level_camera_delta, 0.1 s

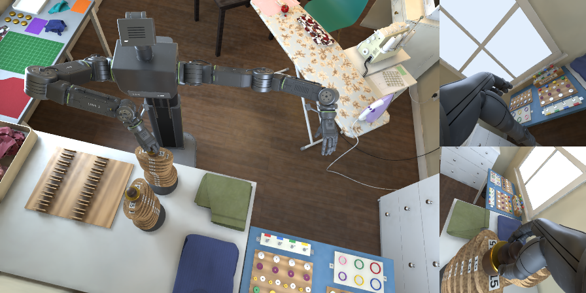R -203 1074 491, -1 100 1, 70 1 -72, 40, tips 13 13 105, 20 65 105, 6 65 105, -8 34 55, -18 33 50. L 509 1008 496, 2 95 -30, -8 30 95, 81, tips 13 10 103, 18 -89 104, 3 -90 105, -11 -90 102, -24 -88 86. Base. Camera 1569, 7 90 42, 100 -8 0

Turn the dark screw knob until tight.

R500499499500431499497t500503500i500498500m500498500r500500500l500500500 L500500500500500500500 B500500500
